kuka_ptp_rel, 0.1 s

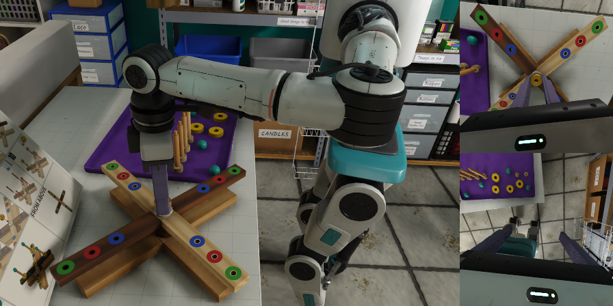R joints 140 38 -93 116 -42 98 -100, 278 -128 347, 0 0 -100, 0 -100 0, 128. L joints 57 93 -57 99 -89 90 -145, 358 537 100, 0 0 -100, -48 88 0, 29. Torso joints 388. Base. Camera 102 991 568, 22 -79 -57, -95 -29 3

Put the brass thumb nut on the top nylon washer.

L: PTP_REL {A1 -0.03, A2 0.00, A3 0.03, A4 0.01, A5 0.00, A6 0.00, A7 -1.11}
L: GRIP(1.4)
